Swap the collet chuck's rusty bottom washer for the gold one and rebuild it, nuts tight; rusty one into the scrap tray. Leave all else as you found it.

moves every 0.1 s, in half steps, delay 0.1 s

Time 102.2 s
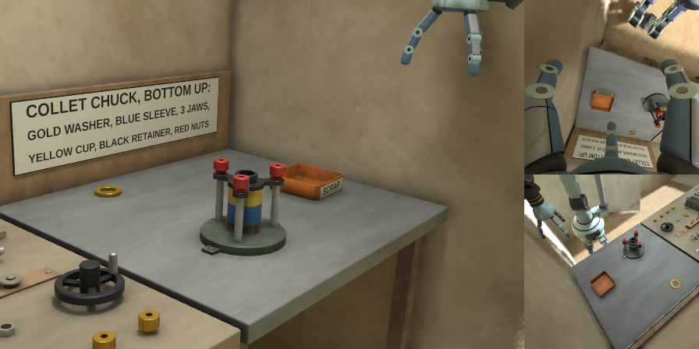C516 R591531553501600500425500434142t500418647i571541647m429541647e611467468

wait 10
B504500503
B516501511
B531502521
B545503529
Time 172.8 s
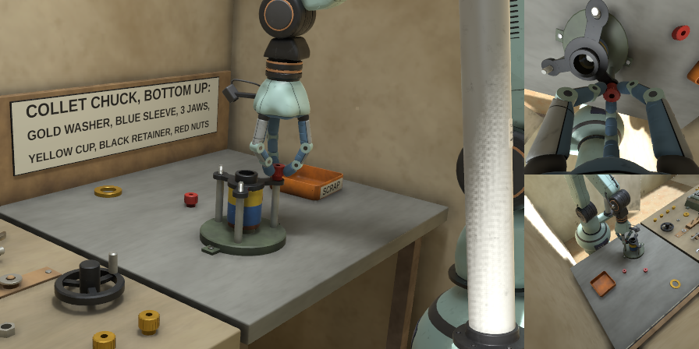C516 R514576519500600500565499576019t500483646i515509647m484508646e580465488

R499500502499388502500
R499500502500392500500
R499500502500392500500
R499500502500388500500
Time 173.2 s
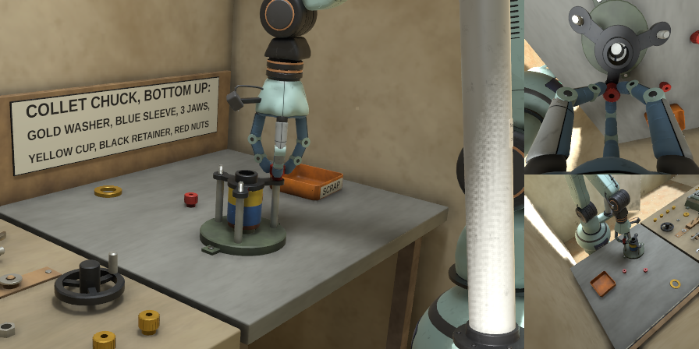C516 R514576519500600500488500599019t500483646i515509646m484508646e580465488

R499500502500388500500
R499500502500390500500
R499500502502390501500
R499500502502388501500
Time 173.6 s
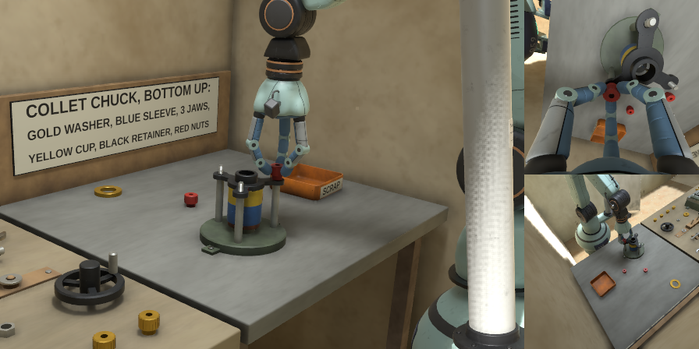C516 R514576519500600500419500558019t500483646i515508646m484508646e580465488

R499500502500390500500t500516491i479488487m522491487
R499500502500390500500
R499500502500390500500
R497498501500388500500
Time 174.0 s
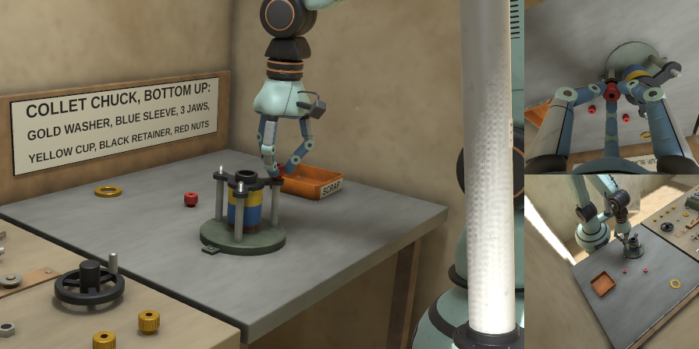C516 R514576519500600500402500479019t500483646i515508646m485509646e580465488

R497498501500392500500
R497500501500390500500
R498500499500388500500
R498498499502388501500i477489487m520489488
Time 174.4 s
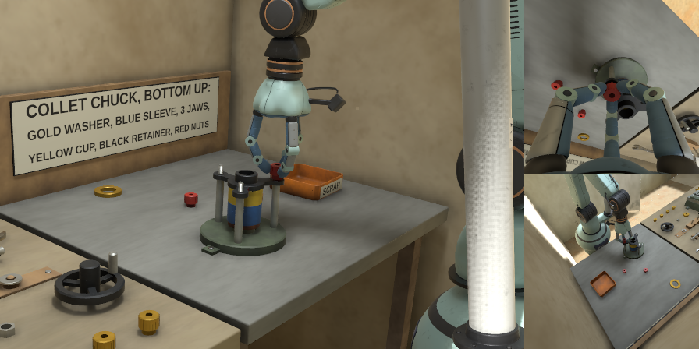C516 R514576519500600500450500414019t500483646i516508647m486509646e580465488

R500498500502388501500
R500500500500390500500
R500500500500390500500
R500498500500388500500
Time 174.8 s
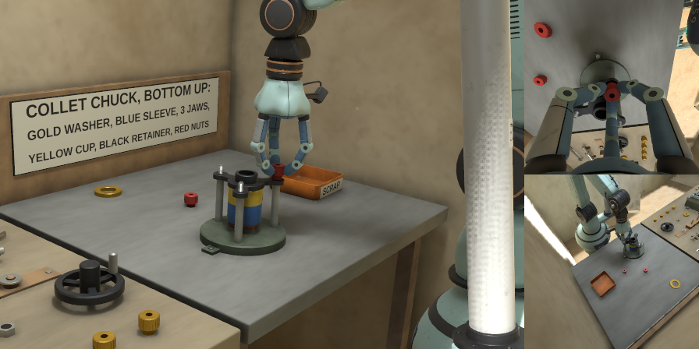C516 R514575519500600500530500405019t500483645i516508647m485509646e580465488

R500498500500416500500
R500500500500460500500
hold
hold
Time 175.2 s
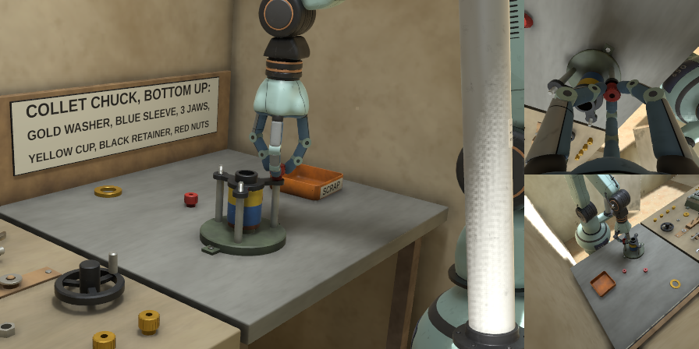C516 R514575519501600500579500439019t500483645i515508647m485509646e580465488

R500500500500502500500t500512494i482491490m516491491
R500498500500512500500t500504498i494497497m506497497
R500498500500550500500t500499500i501501500m499500500
R500500500500590500500t500497500i502502500m497501500
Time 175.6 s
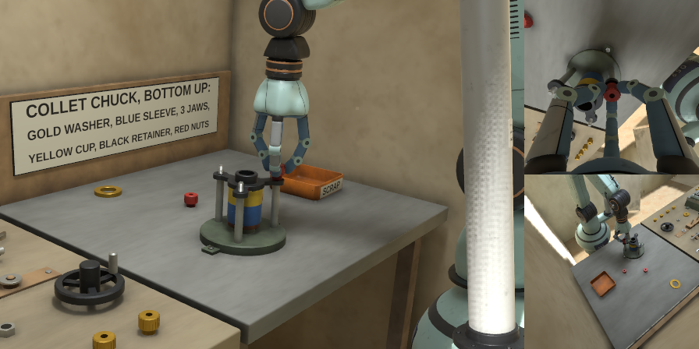C516 R514575519501600500577500436019t500483646i516508647m485509646e580465488

R500500500500606500500t500496500i502502500m497501500
R500500500500610500500
R500500500500612500500t500499500i501501500
R500500500500610500500i502501500m498501500
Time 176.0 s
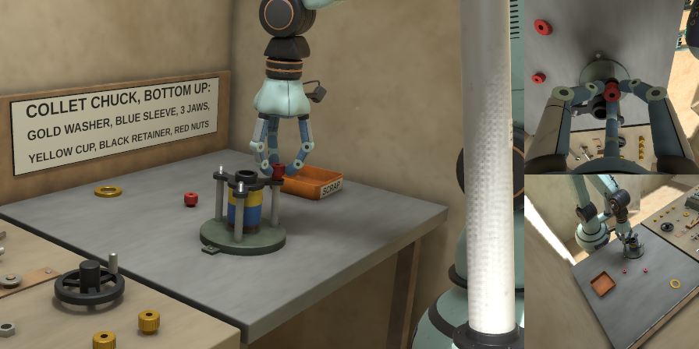C516 R514575519500600500513500401026t500479646i519510647m482511646e580465488

R500500500500610500500t500499501
R500500500500610500500
R500500500500610500500t500498501
R500500500500612500500
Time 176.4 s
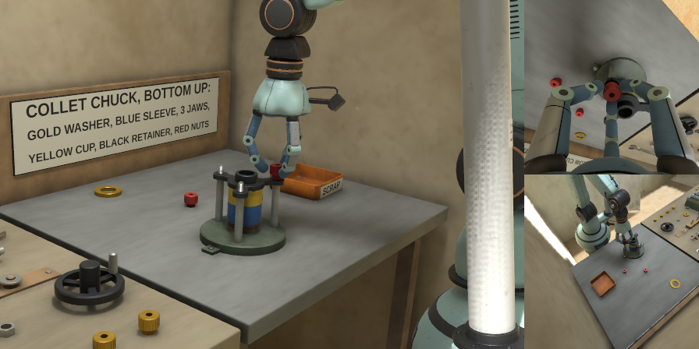C516 R514575519500600500436500423029t500478646i520511647m480511646e580465488

R500500500500610500500
R500500500500610500500
R500500500500610500500
R500500500500608500500
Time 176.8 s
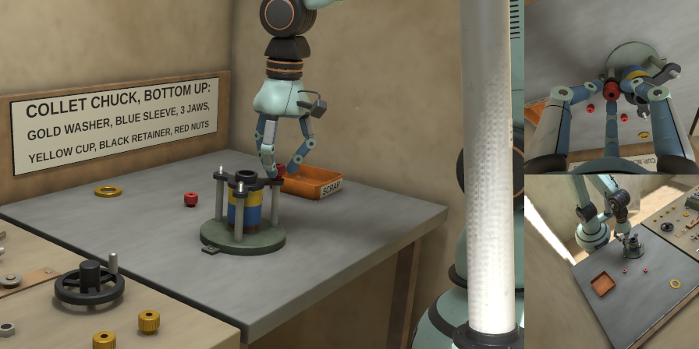C516 R514575519500600501400500507030t500477647i520511647m480512646e580465488

R500500500499608502500
R500500500499610502500
R500500500498610499500
R500500500498608499500
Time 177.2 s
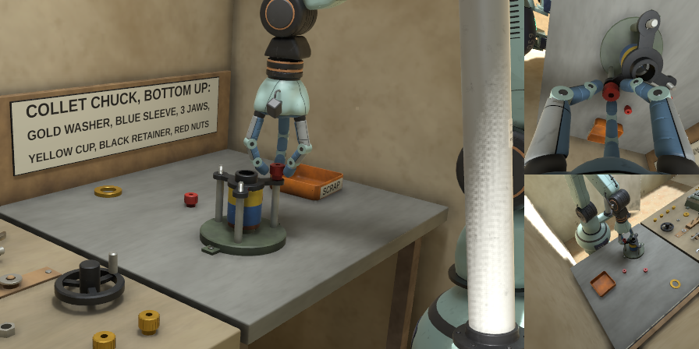C516 R514575519500600500430500571030t500477647i520511647m480512646e580465488

R499500502500610500500
R500500500500612500500
R500500500500612500500
R500500500500610500500
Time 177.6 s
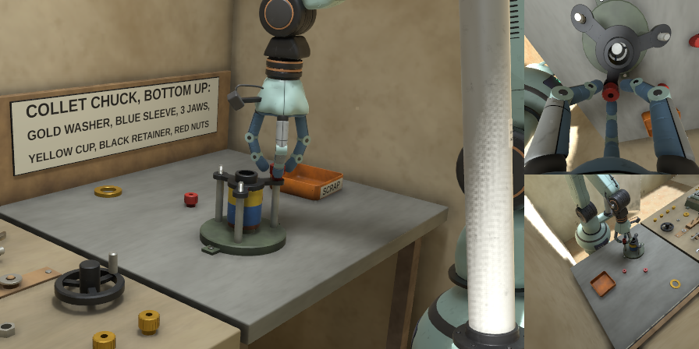C516 R514575519500600500505500600030t500477647i520511647m480512646e580465488

R500500500500608500500
R500500500500610500500
R500500500500610500500
R500500500500608500500
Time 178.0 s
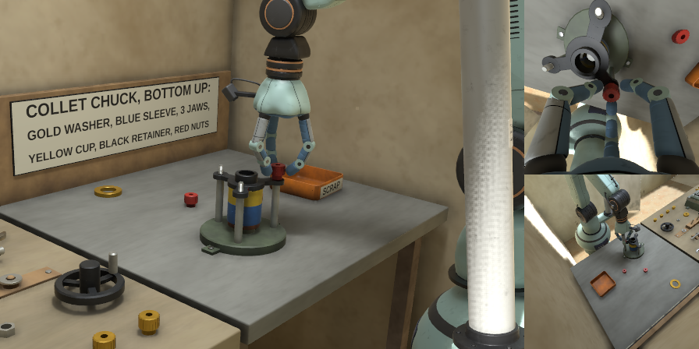C516 R514575519500600500577500564030t500477647i520511647m480512646e580465488

R500500500500610500500
R500500500500604500500
R500500500500564500500
hold
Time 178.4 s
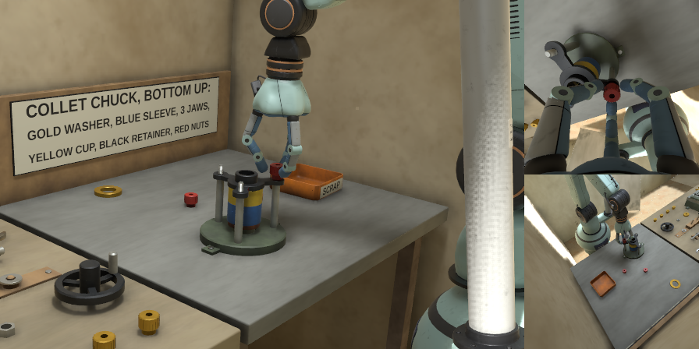C516 R514575519500600500599500489030t500477647i520511647m480512646e580465488

hold
hold
Rt500505500i494498500m504498500
R500500500500494500500
R500500500500482500500t500506500i494497500m504498500
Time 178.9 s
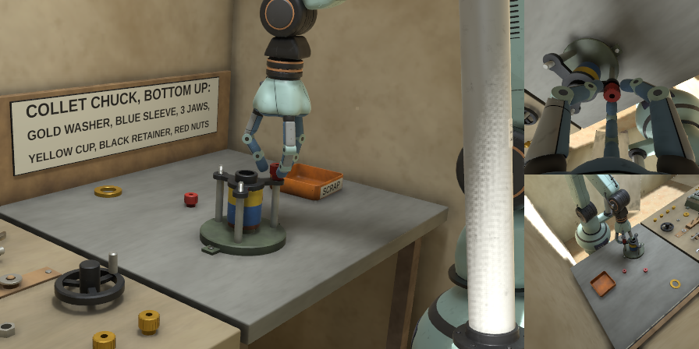C516 R514575519500600500598500479029t500478647i520511647m481511646e580465488

R500500500500468500500t500505500m500499500
R500500500500438500500t500502499i496497498m503498499
R500500500500408500500t500506497i491495495m509496496
R501500498500396500500t500509495i487492492m515493493
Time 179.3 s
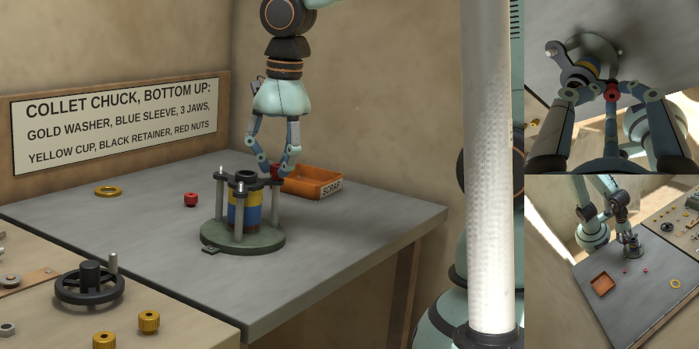C516 R514575519500600500600500507022t500482647i516510648m482510647e580465488

R501500498500394500500t500511495i486491492m516493492
R500500500500394500500m515494493
R500498500500392500500m514494493
R500498500500390500500
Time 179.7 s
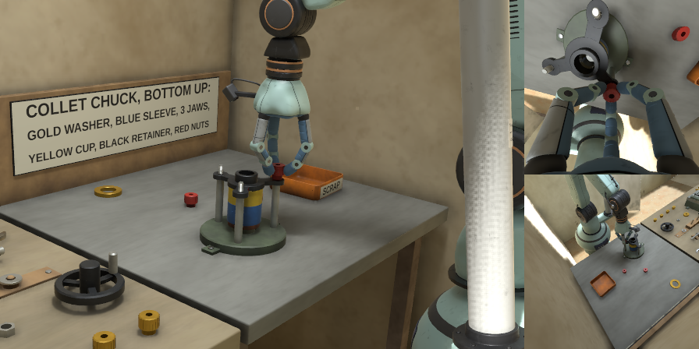C516 R514575519500600500565500576019t500483646i514509647m484509646e580465488

R500500500500394500500
R502500501500394500500
R502498501500394500500
R499498502500392500500
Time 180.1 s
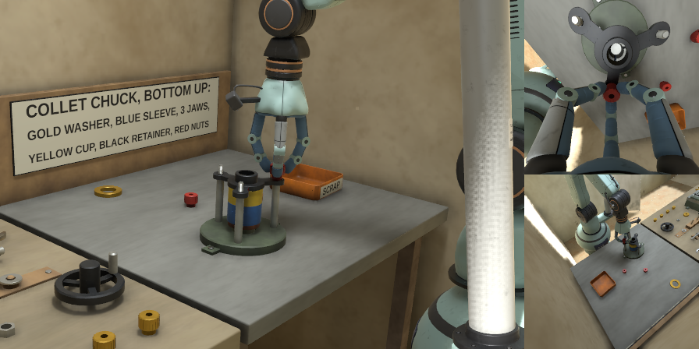C516 R514575519500600500489500599019t500483646i515509647m484509646e580465488

R499500502500392500500
R501498503499392502500
R501498503499392502500
R499500502502392501500
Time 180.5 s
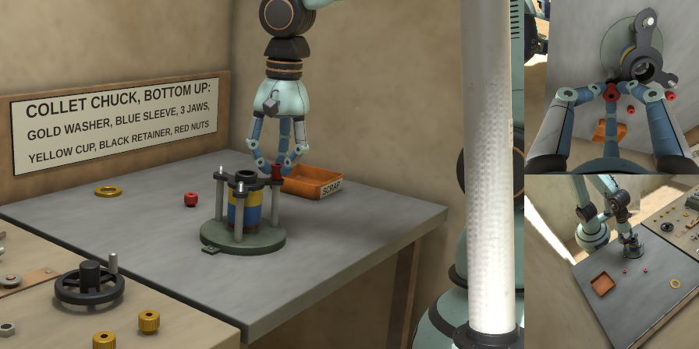C516 R514575519500600500420500560019t500483647i515508647m484508646e580465488

R499498502502394501500
R499498502500392500500
R499500502500392500500
R499498502502392501500
